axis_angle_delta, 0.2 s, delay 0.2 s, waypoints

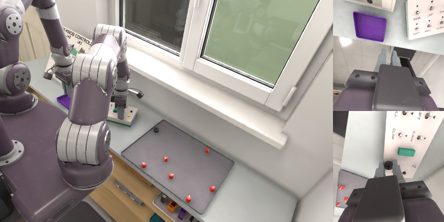R 429 76 801, 0 0 -100, 74 67 0, 24. L 312 300 861, 0 0 -100, 0 -100 0, 18. Base. Camera -137 -519 1507, 66 41 -63, 60 -79 13

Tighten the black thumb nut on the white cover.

right position: 0.0 0.0 -0.1; rotation: 0.00 0.00 -1.00 21.5; gripper: 0.0
left position: 0.0 -0.1 0.0; rotation: 0.99 -0.10 0.01 0.1; gripper: 1.8
base: 0.0 -0.1 0.0
